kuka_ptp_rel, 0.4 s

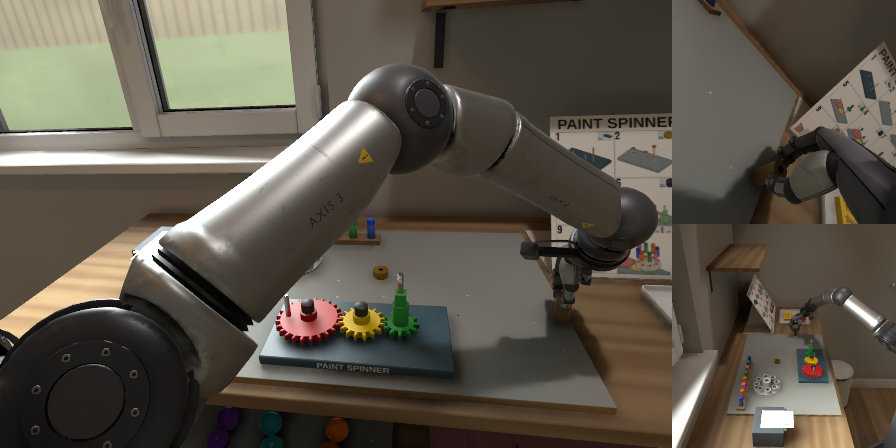R joints 142 51 -75 70 76 -47 -89, 239 -704 53, 0 0 -100, 80 -60 0, 14, tips 13 25 104, 20 51 106, 6 53 105, -8 34 49. Torso joints 695. Base. Camera -146 -245 435, 87 -25 -43, -30 -95 -6

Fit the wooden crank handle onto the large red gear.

PTP_REL {A1 3.30, A2 -12.77, A3 -1.35, A4 14.47, A5 1.51, A6 -0.20, A7 -3.65}
GRIP(0.0)
SET_ring({ring_x 0.0, ring_y 1.0, ring_z -0.6})
